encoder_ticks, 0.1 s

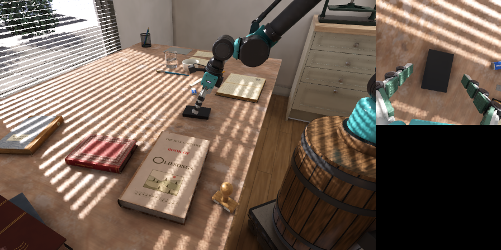R joints -54 27 140 1 70 -2, 583 485 794, 19 28 -94, 83 -56 0, 116. Camera -128 787 1240, 77 -28 -58, -35 -94 -1
1430,2354,3640,2056,2844,2029,116

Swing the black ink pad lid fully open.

1429,2370,3656,2054,2843,2029,76
